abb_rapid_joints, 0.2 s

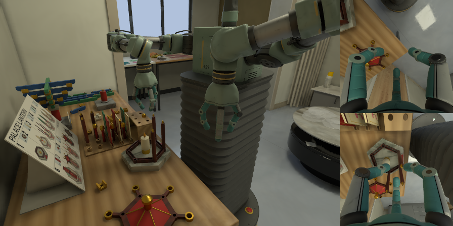R joints 94 33 -92 123 -118 104 98, 390 -107 216, -3 3 -100, -75 66 4, 35, tips 0 -25 146, 23 14 146, -21 12 146. L joints 127 50 -129 132 -102 81 -154, 368 244 240, 0 0 -100, -92 39 0, 62, tips 0 39 147, 33 -20 147, -34 -19 147. Torso joints 375. Base. Camera 799 553 532, -57 -71 -41, -78 63 -2
T_ROB_R: MoveAbsJ [94.4,33.4,-92.5,123.2,-118.2,104.3,98.3], vmax, fine, tool0;
T_ROB_R: g_MoveTo 34.5;
T_ROB_R: Set_thumb [0.0,-24.8,146.2];
T_ROB_R: Set_index [22.6,13.7,146.1];
T_ROB_R: Set_middle [-21.3,12.2,146.3];
T_ROB_L: MoveAbsJ [126.6,50.2,-128.6,132.0,-101.8,81.2,-154.1], vmax, fine, tool0;
T_ROB_L: g_MoveTo 61.8;
T_ROB_L: Set_thumb [0.0,38.6,146.8];
T_ROB_L: Set_index [33.4,-19.9,146.6];
T_ROB_L: Set_middle [-34.1,-19.1,146.6];
Set_torso [374.5];
Set_base [0.0,0.0,0.0];

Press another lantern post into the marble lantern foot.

T_ROB_R: MoveAbsJ [97.9,38.1,-94.5,115.3,-115.8,105.1,85.1], vmax, fine, tool0;
T_ROB_R: g_MoveTo 39.0;
T_ROB_R: Set_thumb [0.0,-26.5,146.2];
T_ROB_R: Set_index [23.9,14.2,146.7];
T_ROB_R: Set_middle [-23.4,13.5,146.5];
T_ROB_L: MoveAbsJ [126.5,50.2,-128.6,132.0,-101.8,81.2,-154.2], vmax, fine, tool0;
T_ROB_L: g_MoveTo 62.1;
T_ROB_L: Set_thumb [0.0,38.6,146.9];
T_ROB_L: Set_index [33.0,-20.1,146.9];
T_ROB_L: Set_middle [-34.6,-18.7,146.8];
